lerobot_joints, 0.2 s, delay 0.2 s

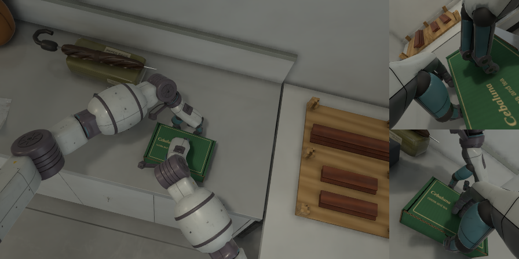R joints 38 33 -47 112 15 -82 53, 634 -104 94, 2 0 -100, 100 -2 2, 60, tips 21 18 153, 30 98 154, 6 99 154. L joints 69 9 -66 51 87 -63 -61, 779 -106 60, 0 0 -100, -2 100 0, 30, tips 22 -23 153, 22 -93 154, 8 -54 93. Torso joints 560. Base. Camera 178 -191 1342, 43 4 -90, 29 -95 9
{"right_j1.pos": 38.2, "right_j2.pos": 33.5, "right_j3.pos": -47.1, "right_j4.pos": 112.5, "right_j5.pos": 14.7, "right_j6.pos": -82.2, "right_j7.pos": 52.6, "right_grip.pos": 51, "right_thumb_x.pos": 21.1, "right_thumb_y.pos": 17.8, "right_thumb_z.pos": 153.1, "right_index_x.pos": 30.0, "right_index_y.pos": 98.1, "right_index_z.pos": 154.0, "right_middle_x.pos": 5.5, "right_middle_y.pos": 99.2, "right_middle_z.pos": 153.6, "left_j1.pos": 68.7, "left_j2.pos": 8.6, "left_j3.pos": -65.9, "left_j4.pos": 50.6, "left_j5.pos": 87.3, "left_j6.pos": -63.4, "left_j7.pos": -60.9, "left_grip.pos": 26, "left_thumb_x.pos": 22.2, "left_thumb_y.pos": -22.7, "left_thumb_z.pos": 153.3, "left_index_x.pos": 21.9, "left_index_y.pos": -92.8, "left_index_z.pos": 154.3, "left_middle_x.pos": 8.3, "left_middle_y.pos": -54.3, "left_middle_z.pos": 93.1, "t1.pos": 559.9, "forward.pos": 0.0, "left.pos": 0.0, "turn_left.pos": 0.0}

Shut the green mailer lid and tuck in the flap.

{"right_j1.pos": 39.2, "right_j2.pos": 32.9, "right_j3.pos": -46.6, "right_j4.pos": 110.9, "right_j5.pos": 18.5, "right_j6.pos": -83.9, "right_j7.pos": 50.9, "right_grip.pos": 53, "right_thumb_x.pos": 21.2, "right_thumb_y.pos": 15.7, "right_thumb_z.pos": 153.1, "right_index_x.pos": 29.8, "right_index_y.pos": 97.6, "right_index_z.pos": 153.9, "right_middle_x.pos": 5.5, "right_middle_y.pos": 99.3, "right_middle_z.pos": 153.7, "left_j1.pos": 68.9, "left_j2.pos": 8.5, "left_j3.pos": -65.8, "left_j4.pos": 50.4, "left_j5.pos": 87.3, "left_j6.pos": -63.5, "left_j7.pos": -61.0, "left_grip.pos": 26, "left_thumb_x.pos": 22.1, "left_thumb_y.pos": -22.4, "left_thumb_z.pos": 152.9, "left_index_x.pos": 21.0, "left_index_y.pos": -92.7, "left_index_z.pos": 154.4, "left_middle_x.pos": 8.2, "left_middle_y.pos": -54.4, "left_middle_z.pos": 93.5, "t1.pos": 559.5, "forward.pos": 0.0, "left.pos": 0.0, "turn_left.pos": 0.0}
